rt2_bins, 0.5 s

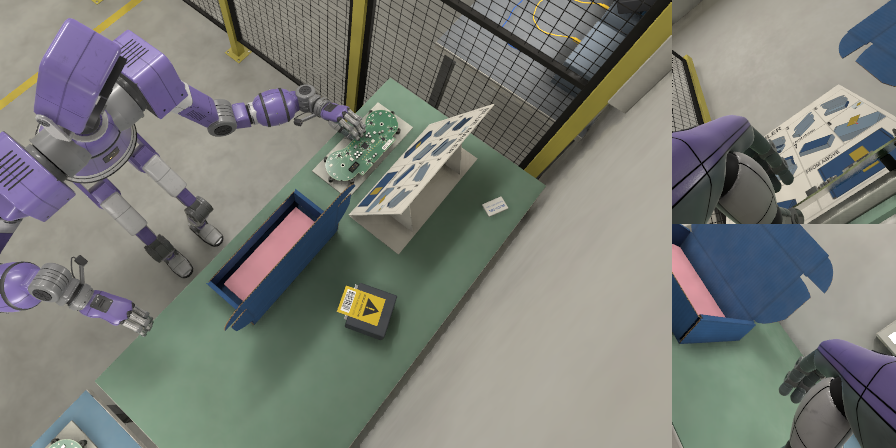R 433 -271 126, 33 -7 -94, 86 43 27, 60, tips 15 9 124, 21 84 125, 4 84 125, -13 85 121. L 492 547 41, 92 -1 -40, -40 0 -92, 25, tips 15 -26 125, 21 -66 125, 4 -67 125, -13 -68 122. Base. Camera 919 -98 1349, -21 27 -94, 77 64 2

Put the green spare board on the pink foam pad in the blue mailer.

0 128 128 128 128 128 128 96 128 128 128 128 128 128 128 128 128 128 128 128 135 128 141 128 128 128 189 128 128 128 128 128 128 128 128 128 128 128 128 128 128 128
